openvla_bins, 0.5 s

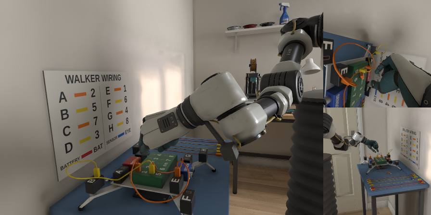R -19 109 481, -18 54 82, -94 15 -31, 10, tips 15 29 125, 15 65 125, 6 44 74, -10 40 66, -22 39 60. Base. Camera 324, -4 -99 -16

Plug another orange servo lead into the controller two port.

127 137 133 129 128 126 26 128 128 128 128 128 128 128 128 128 128 128 128 128 128 128 128 128 128
